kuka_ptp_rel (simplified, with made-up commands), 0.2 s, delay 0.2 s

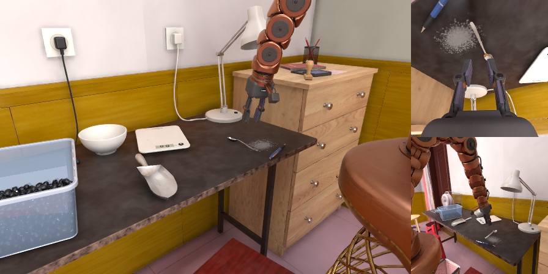R joints -25 9 9 30 -48 8 62, 528 168 109, 26 4 -97, 6 100 5, 28. Torso joints 541. Camera -219 633 390, 86 -35 -37, -37 -93 0

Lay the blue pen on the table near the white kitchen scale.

PTP_REL {A1 1.42, A2 -0.57, A3 -0.28, A4 0.52, A5 1.83, A6 0.52, A7 5.96}
